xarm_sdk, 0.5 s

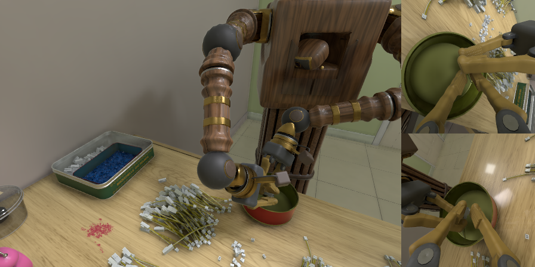R 500 -153 815, -42 62 -66, 74 -18 -65, 8. L 472 -171 804, 58 -38 -72, 43 -61 67, 6. Camera 887 -258 1204, -85 -15 -50, -17 99 -1
right.set_servo_cartesian([500.4, -152.9, 814.9, -135.4, -22.6, 55.5])
right.set_gripper_position(70)
left.set_servo_cartesian([472.4, -171.3, 803.7, 137.2, -10.7, 45.3])
left.set_gripper_position(54)

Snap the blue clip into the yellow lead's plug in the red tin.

right.set_servo_cartesian([498.3, -155.9, 812.7, -135.5, -22.1, 55.7])
right.set_gripper_position(0)
left.set_servo_cartesian([479.7, -165.2, 809.4, 137.1, -11.8, 45.9])
left.set_gripper_position(0)
